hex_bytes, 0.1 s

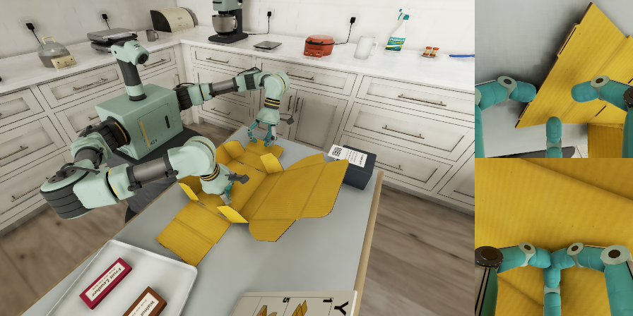R -40 541 468, 24 92 32, -63 40 -67, 0, tips 0 -10 132, 7 1 130, -6 1 130. L 97 525 712, -21 92 -34, 49 -20 -85, 41, tips 0 29 132, 25 -14 132, -24 -14 132. Base. Camera 555, 0 64 76, 100 1 0

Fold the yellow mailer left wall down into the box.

800800800800800800FFF8008008008008008008008008007CC8217BB81281C7FEB6E800800800800800800800800800800800800
